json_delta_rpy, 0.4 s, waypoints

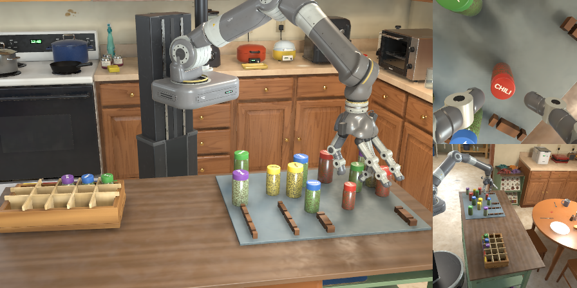R 756 7 123, 4 0 -100, 100 -4 4, 45, tips 0 -35 176, 30 124 157, 0 33 178, -30 124 157. Base. Camera 1414 -1100 660, -69 63 -35, 67 74 0

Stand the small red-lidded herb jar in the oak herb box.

{"arm": {"position": {"x": 0.2, "y": -1.0, "z": -32.8}, "rotation": {"roll": 0.0, "pitch": -0.1, "yaw": 0.0}, "thumb": {"thumb_x": 0.0, "thumb_y": -0.5, "thumb_z": -0.2}, "index": {"index_x": 0.0, "index_y": -0.4, "index_z": 0.4}, "middle": {"middle_x": 0.0, "middle_y": 0.1, "middle_z": -0.1}, "ring": {"ring_x": 0.0, "ring_y": 0.0, "ring_z": 0.2}}, "base": {"forward": -0.1, "left": 0.0, "turn_left": 0.0}}
